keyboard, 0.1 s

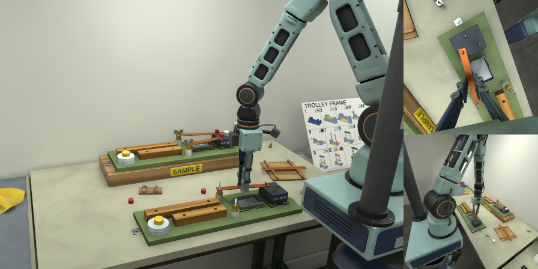R 151 555 1086, 1 100 0, 23 0 -97, 17. Base. Camera 627, 1 35 94, 100 -4 0

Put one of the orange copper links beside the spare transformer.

> f1 z13
